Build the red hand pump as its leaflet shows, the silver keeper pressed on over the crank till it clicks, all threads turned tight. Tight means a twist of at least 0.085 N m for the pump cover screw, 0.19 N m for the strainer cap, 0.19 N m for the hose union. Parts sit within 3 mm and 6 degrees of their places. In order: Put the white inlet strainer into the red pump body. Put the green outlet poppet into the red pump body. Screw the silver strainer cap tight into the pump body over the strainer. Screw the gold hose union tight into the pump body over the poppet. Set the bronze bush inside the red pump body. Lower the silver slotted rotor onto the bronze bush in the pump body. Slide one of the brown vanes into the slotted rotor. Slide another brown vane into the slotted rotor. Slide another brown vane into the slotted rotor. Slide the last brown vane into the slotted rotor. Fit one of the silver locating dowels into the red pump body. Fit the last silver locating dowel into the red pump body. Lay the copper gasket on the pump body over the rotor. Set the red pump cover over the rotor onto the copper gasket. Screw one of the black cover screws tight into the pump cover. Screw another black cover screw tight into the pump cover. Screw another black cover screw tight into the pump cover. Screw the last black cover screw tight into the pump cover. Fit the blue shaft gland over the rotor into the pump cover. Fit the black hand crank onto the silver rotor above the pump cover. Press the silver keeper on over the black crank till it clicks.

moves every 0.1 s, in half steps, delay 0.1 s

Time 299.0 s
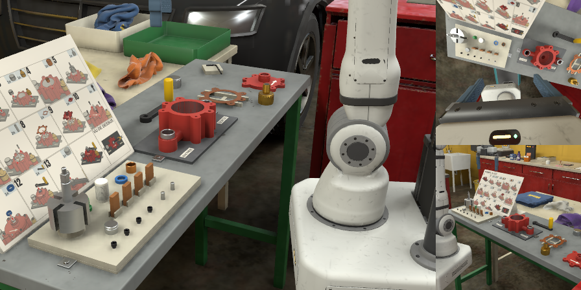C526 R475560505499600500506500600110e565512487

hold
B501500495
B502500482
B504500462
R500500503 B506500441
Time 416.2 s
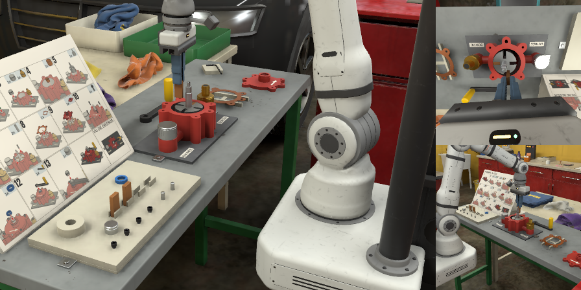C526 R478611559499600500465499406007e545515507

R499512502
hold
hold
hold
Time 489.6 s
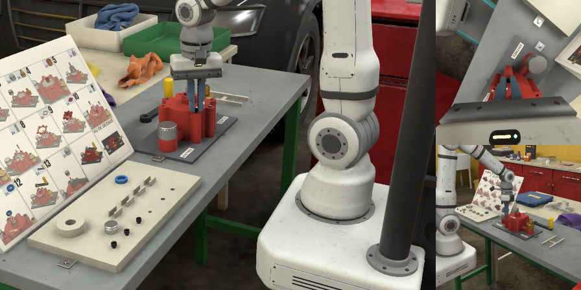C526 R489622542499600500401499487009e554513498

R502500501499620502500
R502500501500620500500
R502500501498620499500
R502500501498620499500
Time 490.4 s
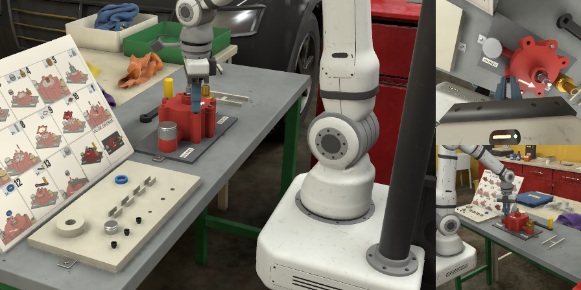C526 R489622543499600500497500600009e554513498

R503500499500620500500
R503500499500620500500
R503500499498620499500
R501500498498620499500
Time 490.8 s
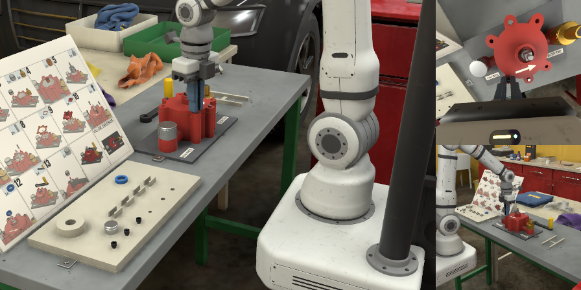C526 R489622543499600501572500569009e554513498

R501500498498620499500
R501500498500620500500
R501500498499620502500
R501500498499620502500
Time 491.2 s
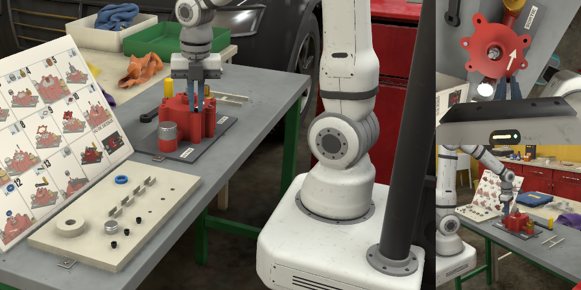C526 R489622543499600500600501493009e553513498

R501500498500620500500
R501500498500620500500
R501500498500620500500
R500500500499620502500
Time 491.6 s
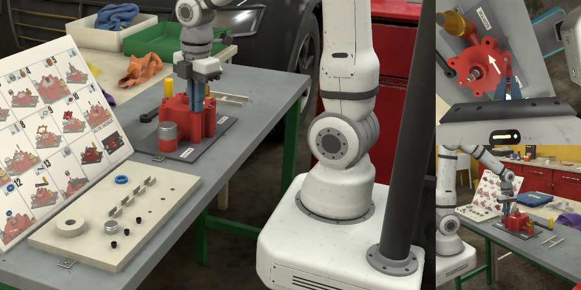C526 R489622543499600501562501421009e553513498

R500500500499620502500
R500500500499620502500
R500500500498594499500
R500500500498550499500
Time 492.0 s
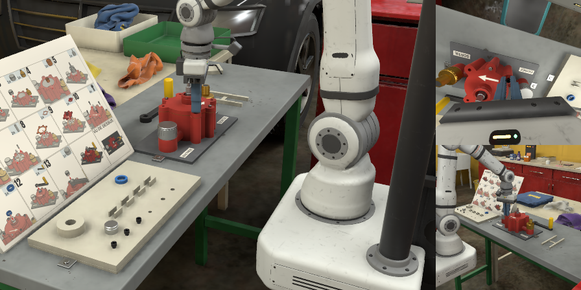C526 R489622543498600500483500402009e554513498

R500500500500516500500
hold
hold
R500500500500452500510
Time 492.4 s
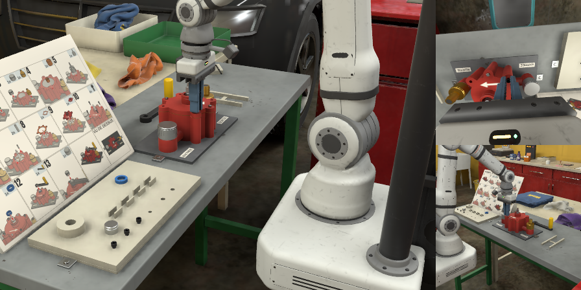C526 R489622543499600500461500408009e554513498

R500498500500406500507
R500498500500382500500
R500500500500380500500
R500500500502380501500
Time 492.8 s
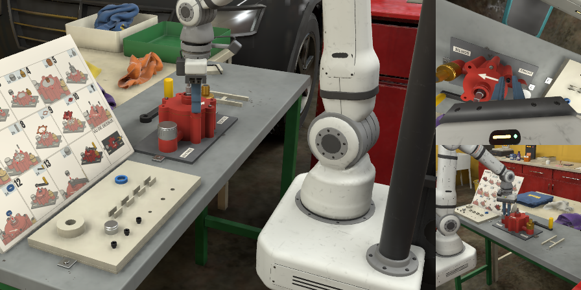C526 R489622543499600500511500401016e554513498

R500500500502380501500
R500500500500380500500
R500500500501380498500
R499500502501380498500
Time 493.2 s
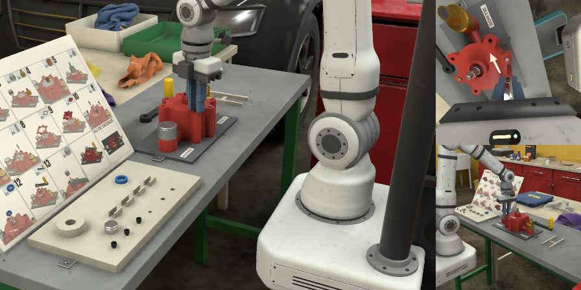C526 R489622543499600500581501442016e554513498

R500498500500380500500
R500500500500380500500
R500500500500380500500
R500500500500380500500
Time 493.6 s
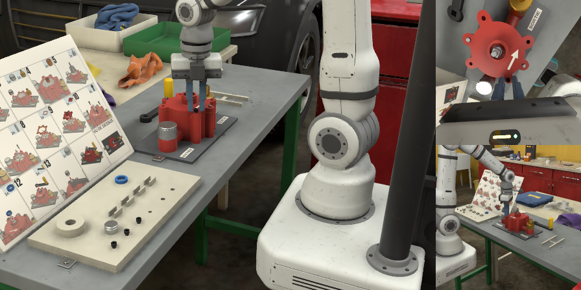C526 R489622543499600500598501521016e553513498

R500498500500380500500
R500500500500380500500
R500500500500380500500
R500500500500380500500
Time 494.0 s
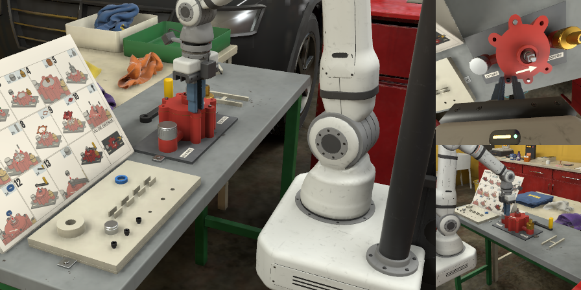C526 R489622543499600500550501587016e553513498

R500500500502380501500
R500500500502380501500
R500500500500380500500
R500498500501380498500
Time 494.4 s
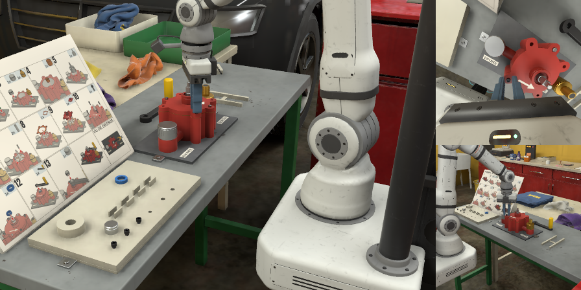C526 R489622543498600500469499595016e554513498

R500498500500380500500
R501498498502380501500
R500500500502380501500
R500500500500380500500
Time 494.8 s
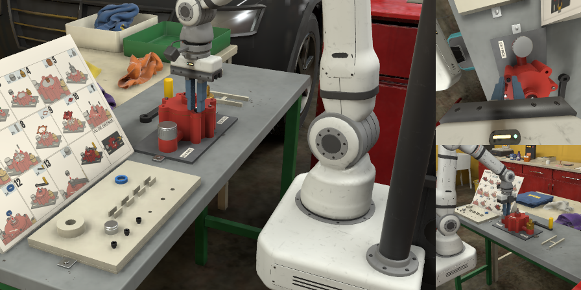C526 R489622543499600500409499541016e553513498

R500500500500380500500
R500500500500380500500
R500500500502386501500
R500500500500426500500
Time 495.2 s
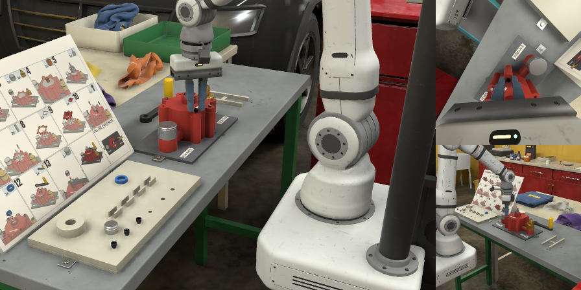C526 R489622543499600500409499459016e553513498

R500500500500470500500
hold
hold
R502500501500502500484
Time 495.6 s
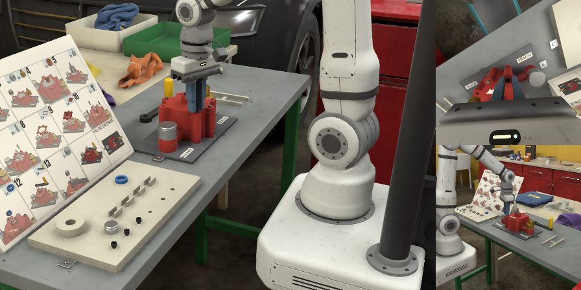C526 R489622543499600500427499432016e553513498

R502500501500510500500
R500500500500546500500
R500498500500588500500
R500500500500614500500
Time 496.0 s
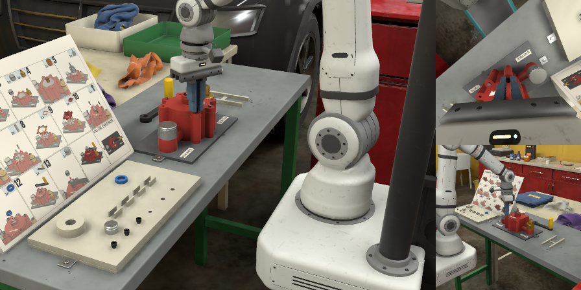C526 R489622543499600500415499448009e554513498

R500500500500620500500
R502500501500620500500
R502500501500620500500
R502500501500620500500
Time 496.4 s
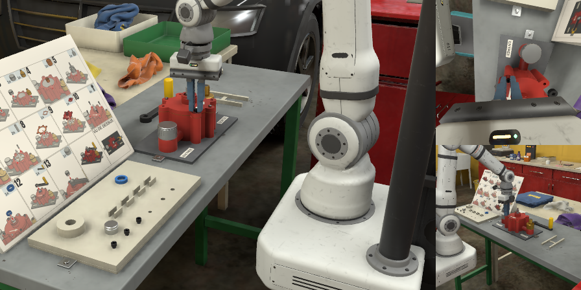C526 R489622543499600500404499528009e554513498

R502500501500620500500
R502500501498620499500
R502500501498620499500
R502500501500620500500
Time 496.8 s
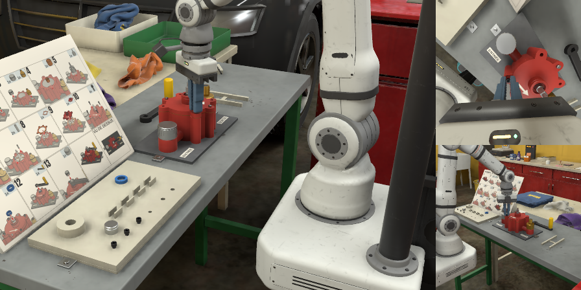C526 R489622543499600500456499590009e553513498

R502500501500620500500
R502500501500620500500
R503500499498620499500
R503500499500620500500
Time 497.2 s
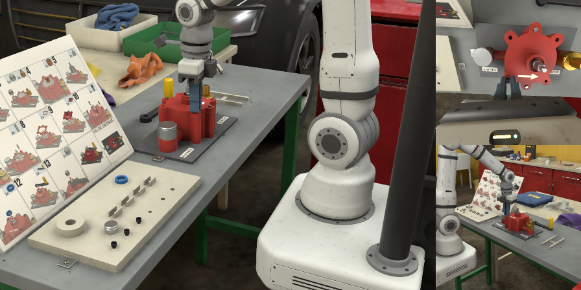C526 R489622543499600500538500593009e553513498

R503500499500620500500
R503500499500620500500
R501500498497620501500
R501500498497620501500
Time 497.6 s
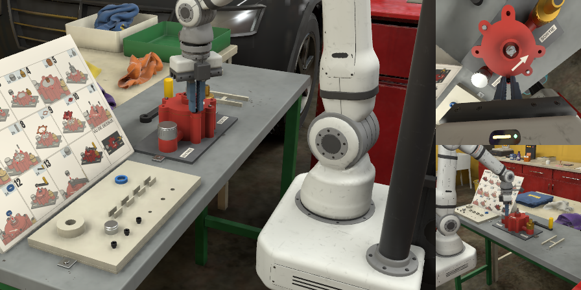C526 R489622543499600501594501534009e553513498

R501500498497620501500
R501500498500620500500
R501500498500620500500
R501500498500620500500
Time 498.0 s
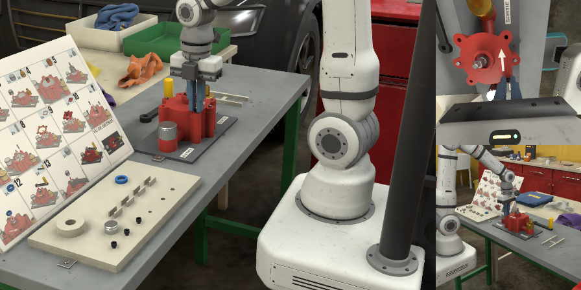C526 R489622543499600501588501453009e553513498

R500500500497620501500
R500500500497620501500
R500500500500620500500
R500500500501620498500
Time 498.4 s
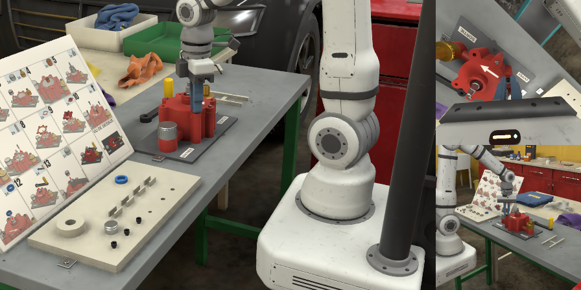C526 R489622543499600500524500403009e553513498

R500500500500612500500
R500500500500574500500
hold
R500500500500506500500
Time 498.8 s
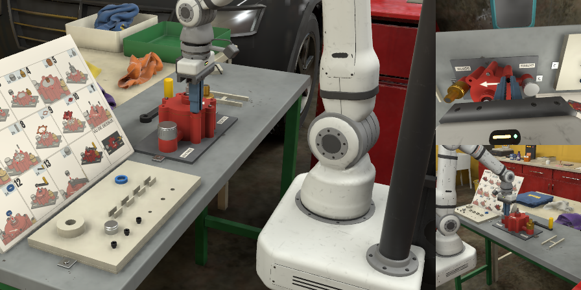C526 R489622543499600500462500408009e553513498

hold
hold
R500500500500452500510
R500500500500406500507
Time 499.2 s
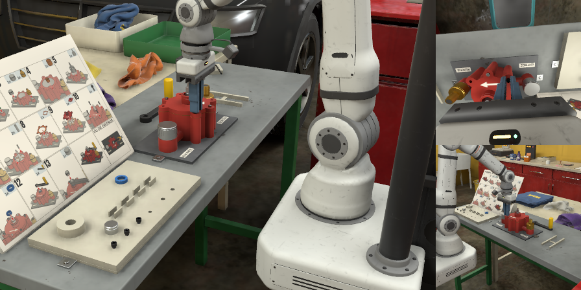C526 R489622543499600500463500407009e553513498

R500500500500382500500
R500500500500380500500
R500500500500380500500
R500498500500380500500
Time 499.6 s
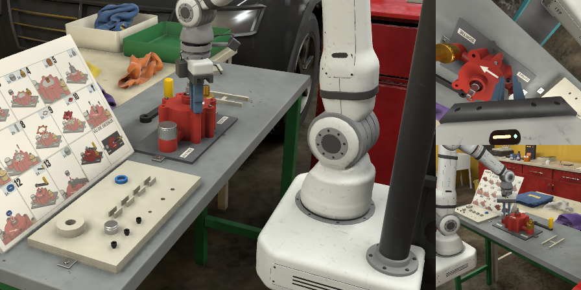C526 R489622543499600500541500409016e553513498

R500498500500380500500
R500500500500380500500
R500500500500380500500
R500500500500380500500
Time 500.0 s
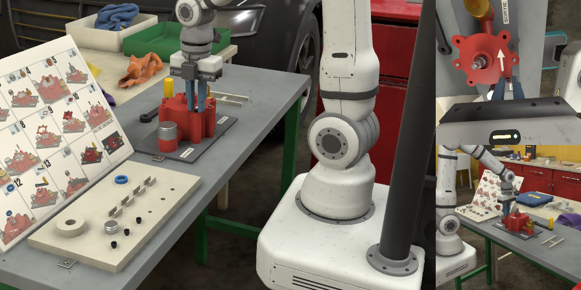C526 R489622543499600500595501470016e553513498

R500500500500380500500
R500500500500380500500
R500500500500380500500
R500500500500380500500
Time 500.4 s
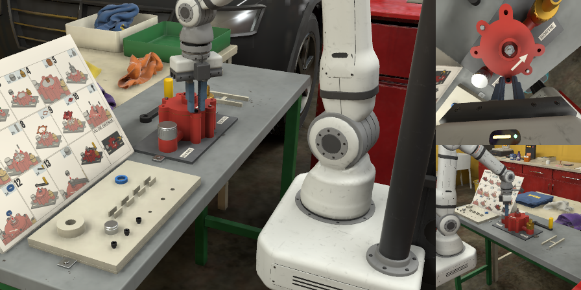C526 R489622543499600500586501550016e553513498

R500500500500380500500
R500500500500380500500
R500498500502380501500
R500498500502380501500
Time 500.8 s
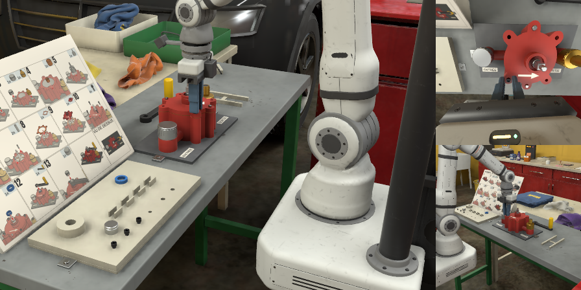C526 R489622543499600500520500598016e553513499

R500500500500380500500
R500500500500380500500
R500500500500380500500
R502500501502380501500
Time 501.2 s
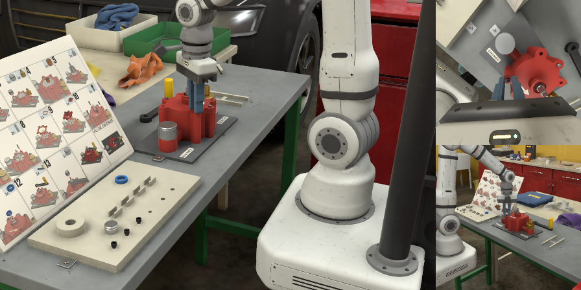C526 R489622543499600500441499581016e553513498

R500500500502380501500
R500500500500380500500
R500498500501380498500
R500500500501380498500
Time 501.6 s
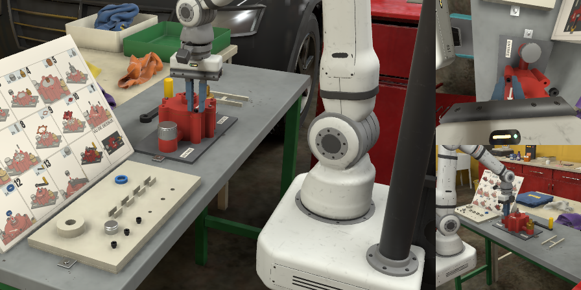C526 R489622543499600500401499510016e553513498

R500500500502380501500
R500500500500388500500
R500498500500426500500
R500500500500468500500
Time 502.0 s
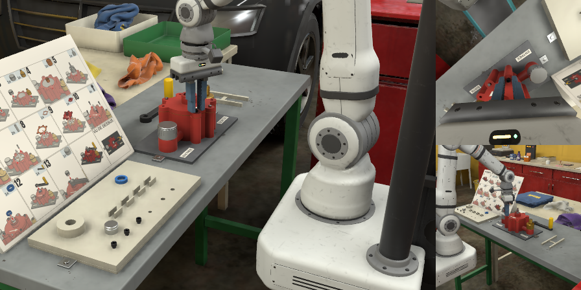C526 R489622543499600500423500436016e553513498

hold
hold
hold
R500500500500502500484
R500500500500510500500
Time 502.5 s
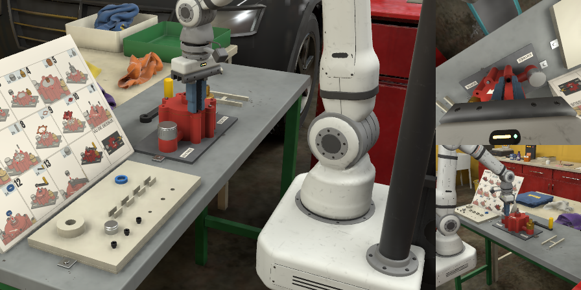C526 R489622543499600500427499432016e553513498

R500500500500548500500
R500500500500588500500
R500498500500612500500
R500498500500618500500
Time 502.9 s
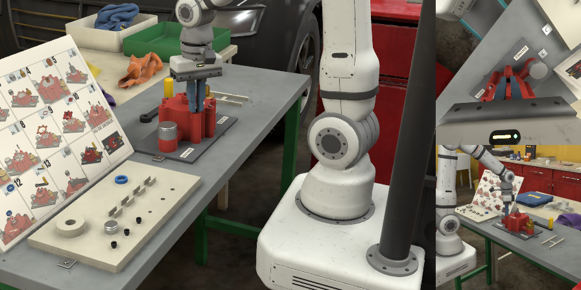C526 R489622543499600500406499466009e553513498

R500500500500620500500
R500500500499620502500
R500500500499620502500
R500500500500620500500
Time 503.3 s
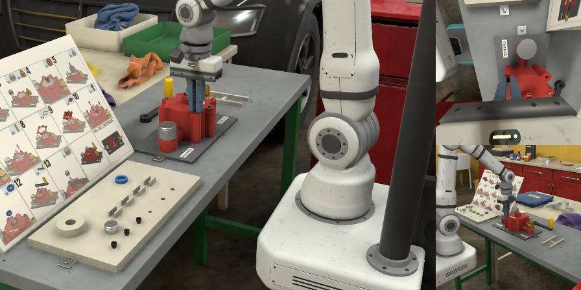C526 R489622543498600500412498547008e553513498

R500500500498620499500
R500500500498620499500
R500500500500620500500
R500500500500620500500
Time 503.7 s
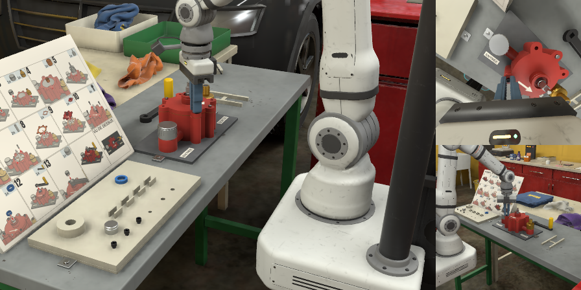C526 R489622543499600500476500597008e553513498

R500500500500620500500
R500500500499622502500
R500500500499620502500
R500500500499620502500
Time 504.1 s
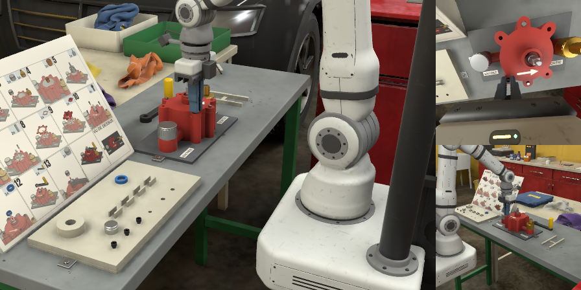C526 R489622543499600501556500583008e553513498

R500500500498620499500
R500500500498620499500
R500500500500620500500
R500500500500620500500
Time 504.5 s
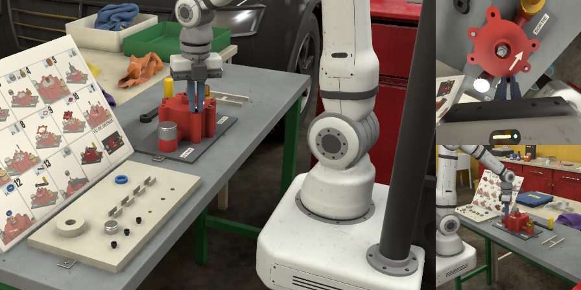C526 R489622543499600500599501514008e553513499

R500500500500620500500
R500500500499620502500
R500500500499620502500
R500500500500620500500
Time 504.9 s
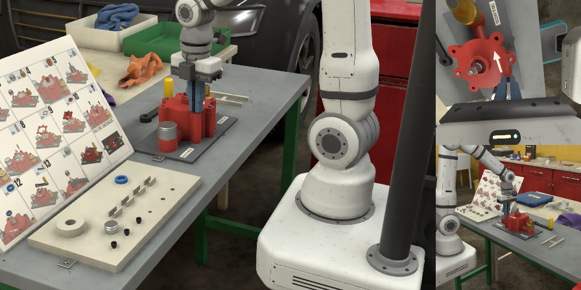C526 R489622543499600500577501436008e553513499

R500500500500620500500
R500500500500620500500
R500500500500620500500
R500500500500612500500
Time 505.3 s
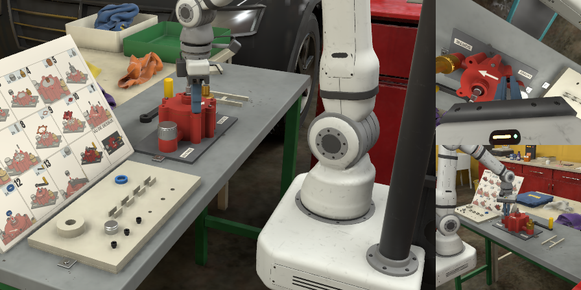C526 R489622543499600500504500400008e553513499

R500500500500574500500
R500500500500532500500
hold
hold
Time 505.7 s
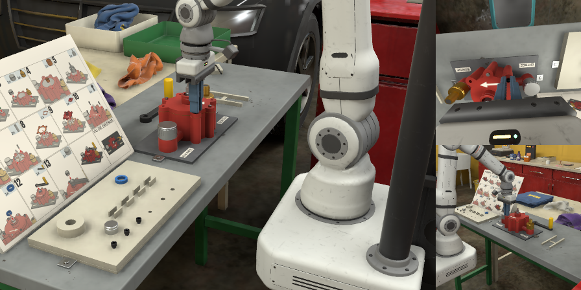C526 R489622543499600500461500408008e553513499

R500500500500452500510
R500500500500406500508
R500500500500382500500
R500500500500380500500
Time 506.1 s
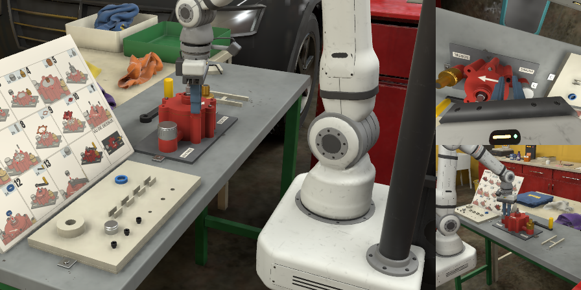C526 R489622543499600500501500400016e553513499

R500498500500380500500
R500498500500380500500
R500500500500380500500
R500500500500380500500
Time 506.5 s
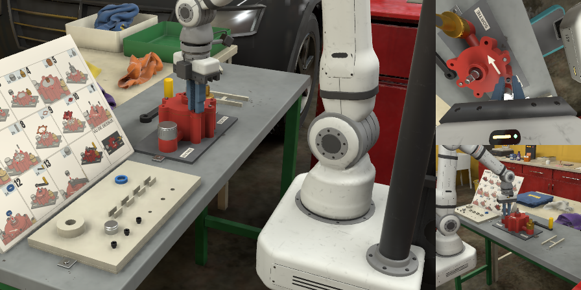C526 R489622543499600500575501434016e553513499

R500500500500380500500
R500500500500380500500
R500500500500380500500
R500500500500380500500
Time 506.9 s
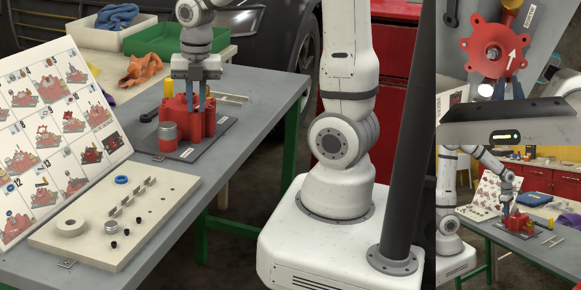C526 R489622543499600500599501511016e553513499

R500500500500380500500
R500500500502380501500
R500500500502380501500
R500498500500380500500
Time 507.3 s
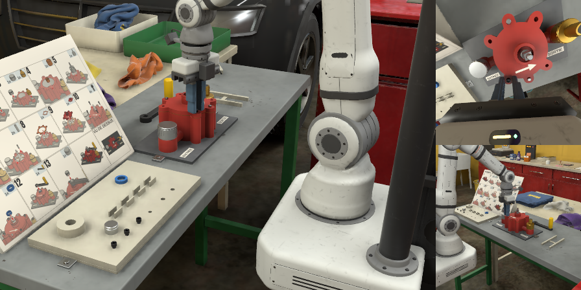C526 R489622543498600500558501581016e553513499

R500498500501380498500
R500500500501380498500
R500500500500380500500
R500500500500380500500
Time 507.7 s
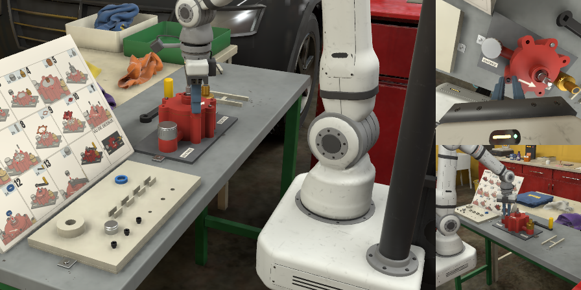C526 R489622543499600500479499598016e553513498

R500500500500380500500
R500500500500380500500
R500500500500380500500
R502500501502380501500
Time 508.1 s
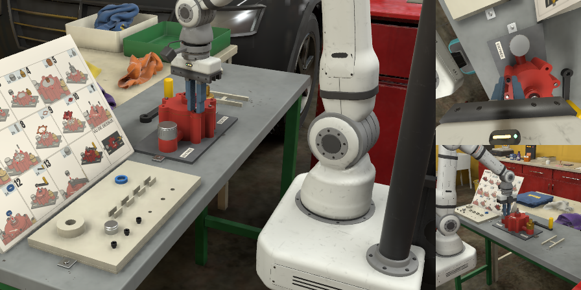C526 R489622543499600500413499550016e553513499

R500500500502380501500
R500498500500380500500
R500498500500380500500
R500500500500388500500
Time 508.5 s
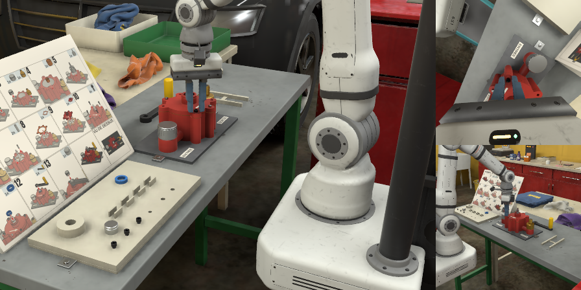C526 R489622543499600500405499469016e553513499

R500500500500426500500
R500500500500468500500
hold
hold
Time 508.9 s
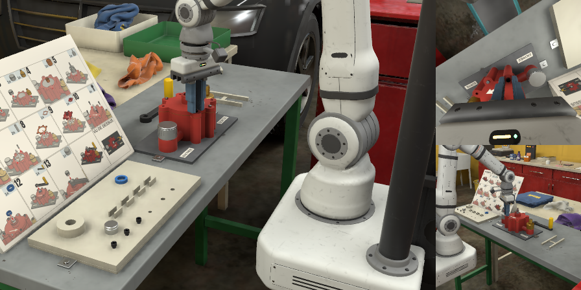C526 R489622543499600500427499431016e553513499

hold
R500500500500502500484
R500500500500510500500
R500500500500548500500
R500500500500588500500
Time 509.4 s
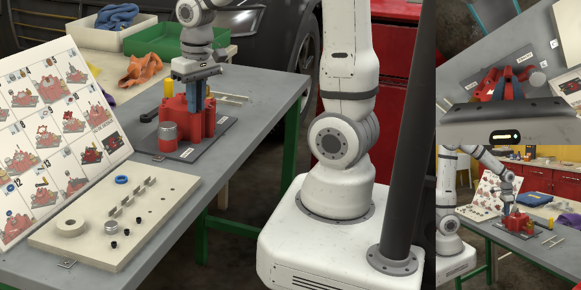C526 R489622543499600500425499433011e553513499

R500500500500612500500
R500500500500618500500
R500500500500620500500
R500500500500620500500
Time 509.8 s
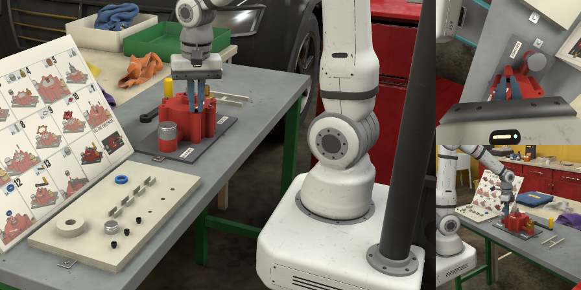C526 R489622543499600500400499496009e553513498

R500500500500620500500
R500500500500620500500
R500500500499620502500
R500500500499620502500
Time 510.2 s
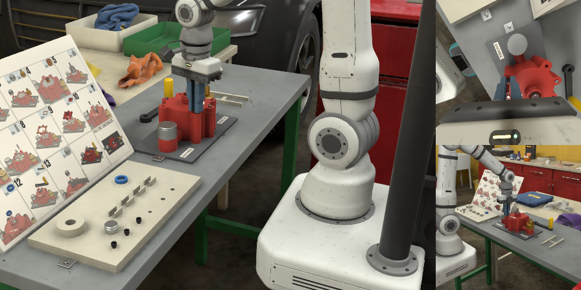C526 R489622543499600501430499572009e553513498

R500500500500622500500
R500500500500620500500
R500500500500620500500
R500500500499620502500
